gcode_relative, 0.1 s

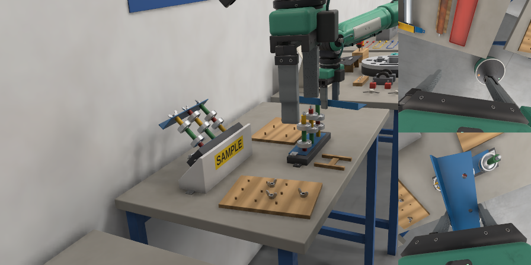R 502 -303 196, 0 0 -100, -34 -94 0, 63. L 392 579 453, 0 0 -100, 0 -100 0, 110. Base. Camera 264 1134 611, 43 -84 -32, -90 -43 -10

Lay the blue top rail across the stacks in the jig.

T1 G91 G1 X2.9 Y-7.4 Z0.0 A0.0 B0.0 C-11.0 S52.7
